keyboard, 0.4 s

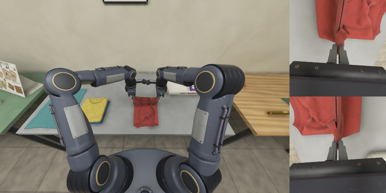R 99 563 464, -5 100 1, -2 -1 100, 4. L -82 563 469, 5 100 0, 1 0 -100, 5. Base. Head 0 50. Camera 709, 0 76 64, 100 0 0

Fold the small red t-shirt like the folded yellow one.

R> f1 w2 x2 L> f1 w2 x5
